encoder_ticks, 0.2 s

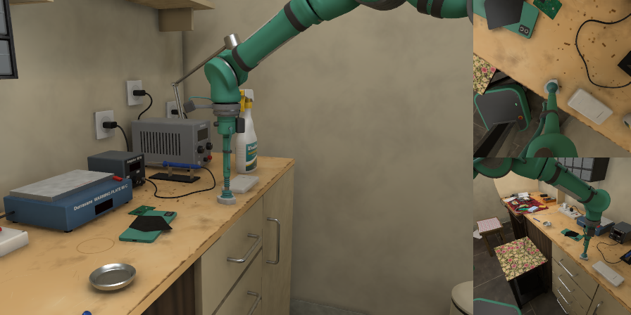R joints 61 52 10 60 -19 69 -80, 397 -609 14, 0 0 -100, 0 -100 0, 0. Torso joints 501. Camera 756 256 326, -40 -89 -22, -91 41 0
2742,2639,2158,2726,1831,2836,1137,0,501

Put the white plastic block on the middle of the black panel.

2740,2631,2152,2726,1825,2854,1133,0,501
